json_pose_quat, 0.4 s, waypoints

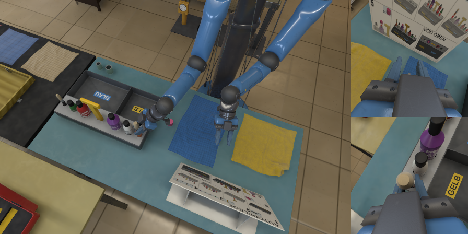R 532 -591 953, 17 -63 -76, -97 -23 -2, 29. L 614 -189 1007, 67 -4 -75, -7 -100 0, 41. Base. Camera 951 -425 1911, -45 2 -89, 0 100 2
{"right": {"position": [0.532, -0.591, 0.953], "rotation": [0.205, 0.734, -0.585, 0.277], "gripper": 0.029}, "left": {"position": [0.614, -0.189, 1.007], "rotation": [0.011, 0.934, -0.032, 0.357], "gripper": 0.041}, "base": [0.000, 0.000, 0.000]}

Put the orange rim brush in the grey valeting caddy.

{"right": {"position": [0.532, -0.591, 0.952], "gripper": 0.044}}
